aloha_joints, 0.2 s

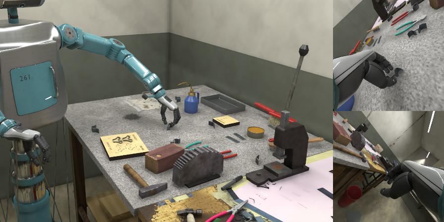R joints -3 51 -25 135 -7 -52 50, 426 -238 143, 47 1 -88, 87 19 46, 24, tips 15 27 125, 24 67 125, 7 66 125. L joints 26 72 -49 86 47 -33 42, 455 513 30, 0 0 -100, -97 -23 0, 24, tips 15 -27 124, 23 -66 125, 7 -66 125. Torso joints 410. Base. Camera 1326 -905 717, -50 79 -35, 84 54 2
[0.446, 1.259, -0.848, 1.500, 0.821, -0.569, 0.734, 0.25, 0.015, -0.027, 0.124, 0.023, -0.066, 0.125, 0.007, -0.066, 0.125, -0.049, 0.893, -0.430, 2.355, -0.115, -0.903, 0.868, 0.25, 0.015, 0.027, 0.125, 0.024, 0.067, 0.125, 0.007, 0.066, 0.125, 0.410, 0.000, 0.000, 0.000]

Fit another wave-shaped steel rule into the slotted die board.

[0.440, 1.253, -0.849, 1.495, 0.811, -0.563, 0.740, 0.16, 0.015, -0.031, 0.124, 0.023, -0.062, 0.125, 0.007, -0.061, 0.125, -0.050, 0.894, -0.430, 2.355, -0.114, -0.902, 0.869, 0.24, 0.015, 0.027, 0.125, 0.024, 0.066, 0.125, 0.007, 0.065, 0.125, 0.410, 0.000, 0.000, 0.000]
